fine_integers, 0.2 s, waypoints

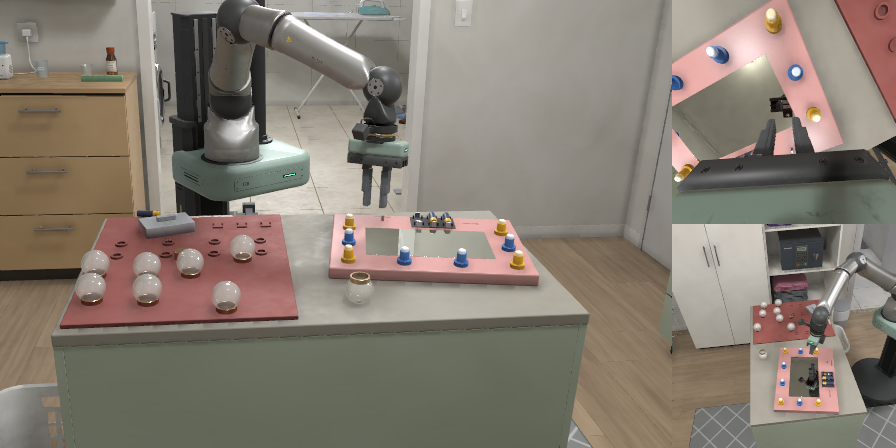R 665 -51 94, 8 -10 -99, -88 -47 -2, 23. Base. Camera 1679 -989 563, -72 60 -35, 63 78 3
66512,-5105,9443,26524,-15924,1797,2324,0,0,0

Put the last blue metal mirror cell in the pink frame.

64032,-10079,9745,25486,-17678,1600,2324,-4,4,-1
